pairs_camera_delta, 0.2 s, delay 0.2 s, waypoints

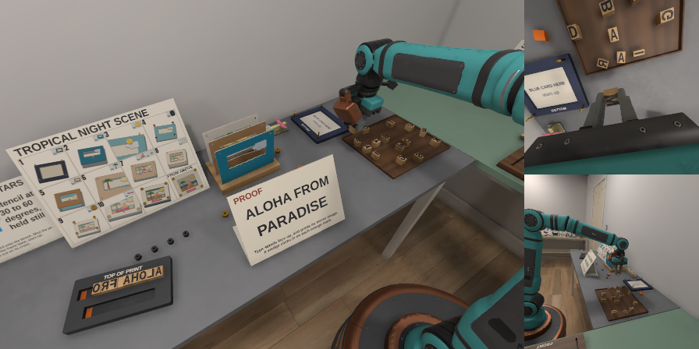R 316 -165 836, 5 67 74, 46 64 -61, 24. Base. Camera 632, -6 -68 -73

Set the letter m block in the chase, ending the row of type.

position x=-119 y=+53 z=-56 rotation rx=+2.7 ry=+20.2 rz=+22.1 grip=-24 | base forward=+0 left=+0 turn_left=+0.0
